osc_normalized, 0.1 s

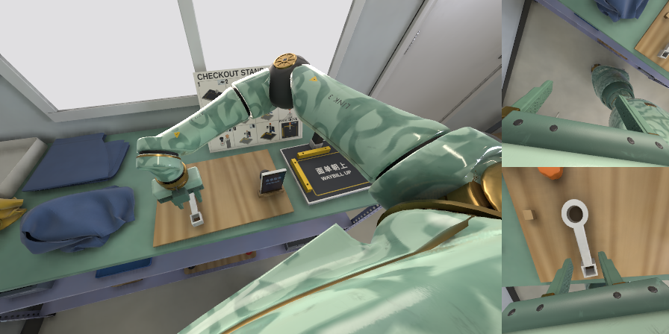R 438 7 70, 0 0 -100, -13 -99 0, 45. L 275 367 346, 0 0 -100, 0 -100 0, 110. Base. Head -30 52. Camera 152 -37 532, 53 -31 -79, -51 -86 0

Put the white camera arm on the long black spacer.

[0.001, 0.001, -0.020, 0.000, 0.000, 0.000, 0.18, 0.000, 0.000, 0.000, 0.000, 0.000, 0.000, -1.00, 0.000, 0.000, 0.000, 0.000, 0.000]
